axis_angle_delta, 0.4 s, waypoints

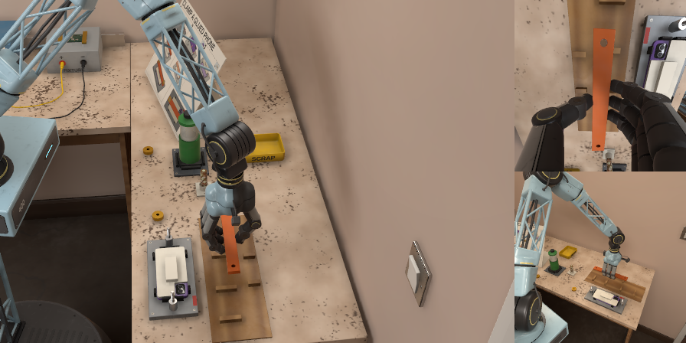R 648 -13 947, 1 0 -100, -98 -19 -1, 23, tips 0 -23 175, 30 22 178, 0 23 177, -30 23 177. Camera 750 -1173 2114, -3 77 -64, 100 7 4

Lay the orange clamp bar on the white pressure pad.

position: -10.6 -6.4 0.0; rotation: -0.02 0.16 0.99 1.3; gripper: 0.8; thumb: 0.0 1.7 -0.6; index: 0.0 -1.1 -0.4; middle: 0.0 -0.8 -0.3; ring: 0.0 -1.0 -0.3
